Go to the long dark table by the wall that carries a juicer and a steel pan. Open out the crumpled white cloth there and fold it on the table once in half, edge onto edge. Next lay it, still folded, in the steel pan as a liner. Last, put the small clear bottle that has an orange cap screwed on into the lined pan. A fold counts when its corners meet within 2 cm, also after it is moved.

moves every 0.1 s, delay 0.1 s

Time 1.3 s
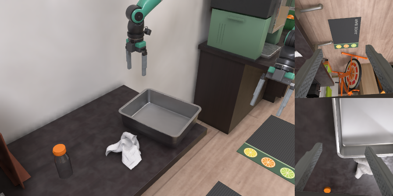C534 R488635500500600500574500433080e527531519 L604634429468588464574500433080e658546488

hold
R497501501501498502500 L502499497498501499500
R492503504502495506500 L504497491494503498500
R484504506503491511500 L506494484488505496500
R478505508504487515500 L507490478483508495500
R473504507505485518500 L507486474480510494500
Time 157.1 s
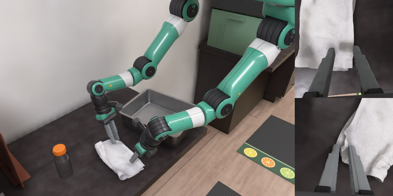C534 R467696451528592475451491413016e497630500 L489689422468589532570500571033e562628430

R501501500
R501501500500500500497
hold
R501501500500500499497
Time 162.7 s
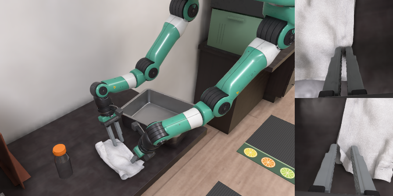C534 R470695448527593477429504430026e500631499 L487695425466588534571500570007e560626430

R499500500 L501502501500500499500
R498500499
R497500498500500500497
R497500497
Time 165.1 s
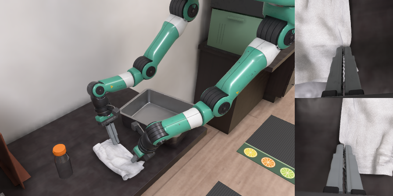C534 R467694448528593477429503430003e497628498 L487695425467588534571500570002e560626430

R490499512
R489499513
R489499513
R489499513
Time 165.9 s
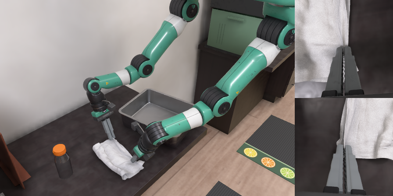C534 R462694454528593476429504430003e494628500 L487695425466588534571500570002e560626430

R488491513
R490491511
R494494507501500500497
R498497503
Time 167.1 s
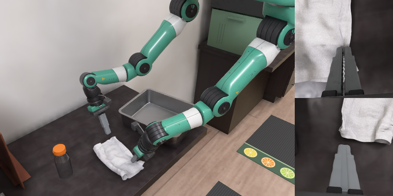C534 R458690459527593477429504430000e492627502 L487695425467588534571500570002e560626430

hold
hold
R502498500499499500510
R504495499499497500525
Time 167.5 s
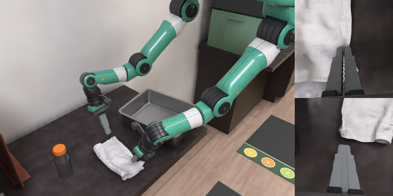C534 R458690459527593477429504430000e492627502 L487695425467588534571500570002e560626430

R506492499497495499500
R509490498496492499525
R512489497496490498500
R515489495496489499515
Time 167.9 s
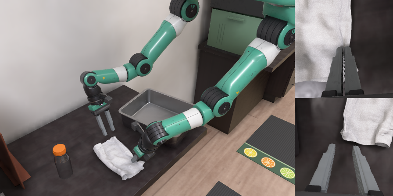C534 R459688459529593476432502427039e493627502 L487695425467588534571500570002e560626430

R520492492497487499500
R524496490498487499506
R523499491499488499500
R520500492500490499500
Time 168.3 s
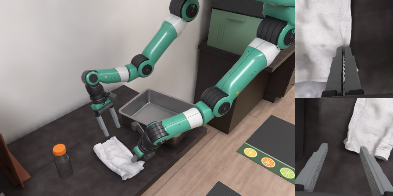C534 R466686456533592477443500418060e496629501 L487695425467588534571500570002e560626430

hold
R507500497
hold
R501500500
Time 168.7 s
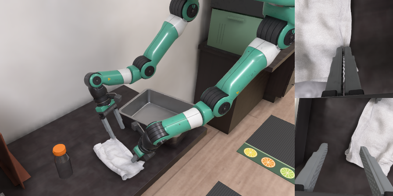C534 R470686455535591480449500414060e497629500 L487695425467588534571500570002e560626430

hold
hold
R498500501500500500497
R497500501
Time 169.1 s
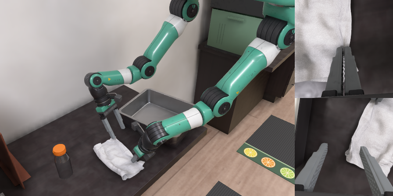C534 R470686455535591480449501414060e497629500 L487695425467588534571500570002e560626430

R495500501500500500497
R494501501
R494501500500503501497
R494503500501506502500
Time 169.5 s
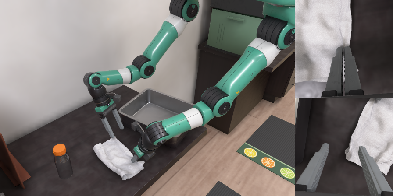C534 R468686455535591480449501414052e496628500 L487695425467588534571500570002e560626430

R494506500501509503497
R494509501502510503500
R495513501501508502497
R497516501
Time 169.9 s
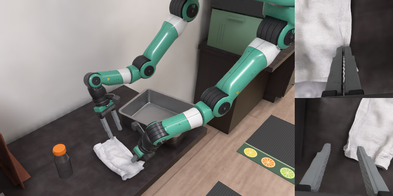C534 R466688455531592478442500419046e497630501 L487695425467588534571500570002e560626430

R498518500500503500497
R499518500500501500500
R499516500500500500497
R499512500 L500500500500500500510
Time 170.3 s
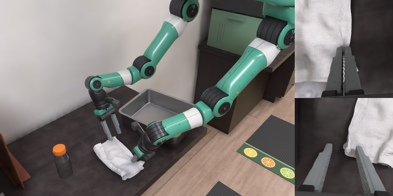C534 R466692455530593477439500421043e497630501 L487695425467588534571500570002e560626430

R499507500500500501497
R499502500 L500498500500500500514
R500496500500500500497 L500497500
R500491499500500500500 L501494500500500500508
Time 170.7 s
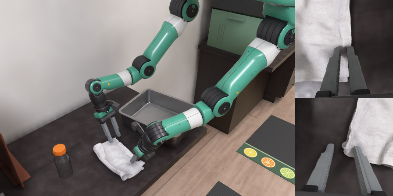C534 R465695455530593477439500421034e496629501 L488695425467588534571500570016e560626430

R501486495500502499500 L503491498499501499500
R503483490499505499500 L505488496499501498508
R505485485499508499500 L507487493498503498500
R506488481498510498504 L508487492498503498504
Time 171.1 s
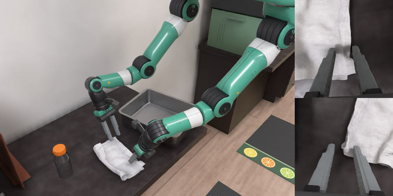C534 R466691453530593476437500422034e497630500 L488692424468589533572500570032e561627430

R506493482498510498500 L508490492498504498500
R505495484498508498500 L506492494
R504497490499505499500 L503495496
hold
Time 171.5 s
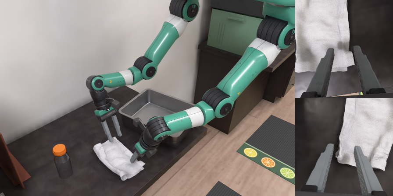C534 R467688448529592472430500429038e498630500 L491689422471590532574500567036e561627430

R501500498 L501499499
hold
hold
hold
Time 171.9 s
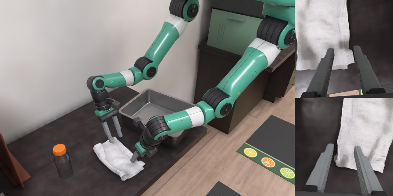C534 R468688447529591471429500430038e498630499 L491688422471590532574500567036e561627430

hold
hold
R498499502500497500497 L501500499500498500497
R496499504501493501500 L502501498500496500500
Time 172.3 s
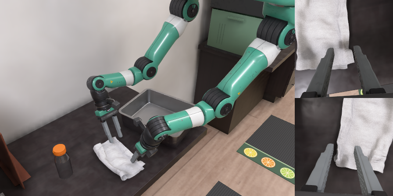C534 R468688447529591471429500430038e498630499 L491688422471590533574500567036e561627430

R493498507501488501500 L505501495501492501500
R491498509501484502497 L506502494501490501497
R491500509501482502500 L507504493500488502500
R491503509501483502497 L507507494500489502497
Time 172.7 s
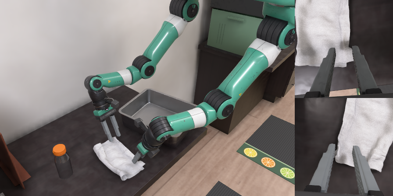C534 R466688449531592475438500421032e495627498 L492689420468590531569500572031e565630431

R494510507501488501500 L506510495498492503500
R496515504501493501497 L504513496497496503497
R498517502 L502514497497498503500
R500517501501499500497 L501514499498499502497
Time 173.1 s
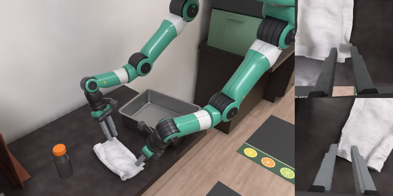C534 R464691451533593481449500414026e492623496 L494692419463589526563503578025e569634432

R500514500 L500511499
R500511500500500500500 L500509500
R499507500500500501497
L500503500500500500497
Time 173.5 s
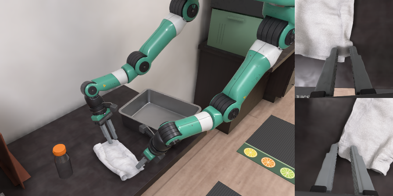C534 R464695451533593481449500414023e491622495 L494695418461589525562505578022e570634433

R500502500500500500500
R501501500500500500497 L501502500500500499497
hold
R501501501500500500497 L501502501500500499497
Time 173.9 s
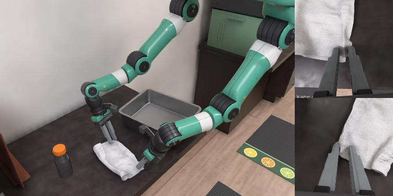C534 R464695451532593481449500414017e491622495 L494695418461589525562505578016e569634433

hold
R501501501500500500497 L501502501500500500497
hold
R501501501500500500497 L501502501500500500497
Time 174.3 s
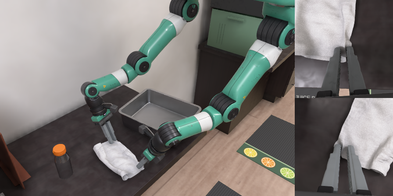C534 R464695451532593481449500414012e491622496 L494695418462589525562505578011e569634433

hold
R501501501500500500497 L501502501500500499497
hold
hold
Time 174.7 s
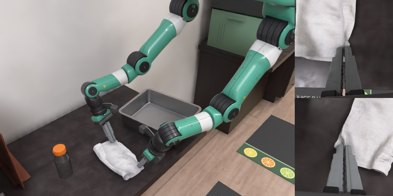C534 R464695451532593481450499414003e491622496 L494695418461589525562505578003e569634433

hold
R501500500 L501501500
R501498500501500499507 L501500500500500500510
R501497500 L501499500500500500506
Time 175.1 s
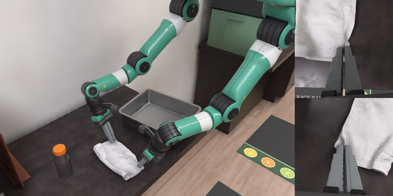C534 R464695451532593481450499414003e491622496 L494695418461589525562505578003e569634433

R500496500500500500514 L501498500500500500513
R500496500 L500496500
R500495500500500500504 L500495500500500500508
R501493500 L500493501501500499500
